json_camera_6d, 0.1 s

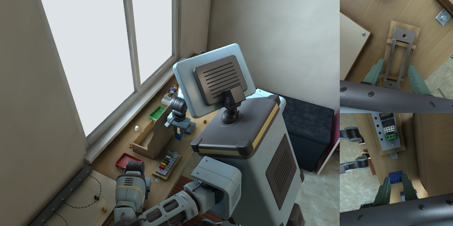R 47 114 1417, 1 74 67, -88 -31 35, 25. L -141 392 1244, 2 75 66, 100 5 -8, 54. Base. Camera 1941, -1 -74 -67
{"right": {"position": [0.047, 0.114, 1.417], "rotation": [-0.467, 0.595, -0.654, -0.884, -0.309, 0.351], "gripper": 0.025}, "left": {"position": [-0.141, 0.392, 1.244], "rotation": [0.091, -0.661, 0.745, 0.996, 0.048, -0.079], "gripper": 0.054}, "base": [0.000, 0.000, 0.000]}

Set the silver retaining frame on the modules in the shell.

{"right": {"position": [0.019, 0.149, 1.386], "rotation": [-0.466, 0.592, -0.658, -0.885, -0.310, 0.349], "gripper": 0.000}, "left": {"position": [-0.141, 0.393, 1.244], "rotation": [0.091, -0.662, 0.744, 0.996, 0.048, -0.080], "gripper": 0.054}, "base": [0.000, 0.000, 0.000]}
